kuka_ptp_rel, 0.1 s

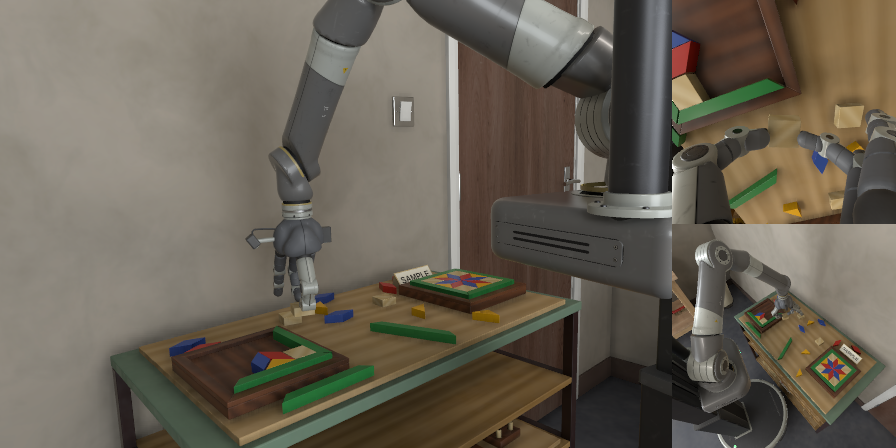R joints -60 49 -31 101 24 47 4, 509 329 887, 1 0 -100, 99 -13 1, 33, tips 0 -30 158, 30 110 168, 0 27 160, -30 110 168. Torso joints 828. Base. Camera -400 635 1182, 91 -39 -14, -40 -92 -5

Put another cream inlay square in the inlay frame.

PTP_REL {A1 -2.24, A2 -0.47, A3 0.73, A4 0.52, A5 -0.65, A6 -0.79, A7 0.95}
GRIP(18.2)
